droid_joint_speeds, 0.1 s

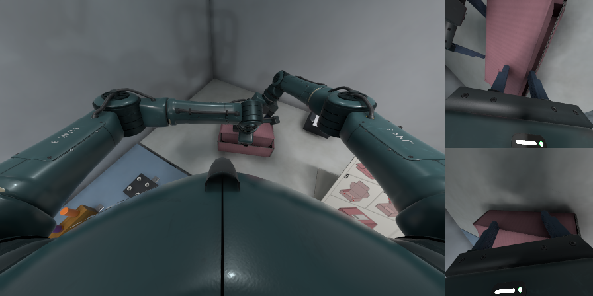R joints 73 11 -95 22 120 -74 9, 608 -139 58, -9 44 -89, -13 -90 -43, 90. L joints 73 2 -95 86 48 -78 -8, 477 -87 109, 42 -7 -90, -90 12 -43, 41. Torso joints 453. Base. Head 0 56. Camera 100 0 569, 56 0 -83, 0 -100 0

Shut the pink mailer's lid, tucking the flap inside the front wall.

[0.00, 0.02, 0.00, 0.05, 0.00, 0.01, 0.02, 0.18, -0.05, -0.01, 0.04, -0.07, 0.18, -0.01, -0.12, 0.58, 0.000, 0.000, 0.000, 0.00, 0.00, 0.00]
